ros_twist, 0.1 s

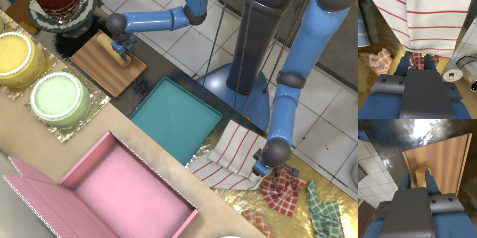R 322 -412 928, 0 -1 -100, 98 -21 0, 40. L 478 296 956, 5 -1 -100, -98 18 -5, 40. Base. Camera 769 198 2078, -25 -22 -94, -53 85 -5

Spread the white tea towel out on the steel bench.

right_twist: {linear: {x: 0.020, y: 0.190, z: 0.000}, angular: {x: 0.00, y: -0.03, z: 0.08}}
right_gripper: {position: 0.040}
left_twist: {linear: {x: -0.063, y: 0.018, z: -0.010}, angular: {x: 0.00, y: 0.06, z: 0.02}}
left_gripper: {position: 0.040}
cmd_vel: {linear: {x: 0.000, y: 0.000}, angular: {z: 0.00}}
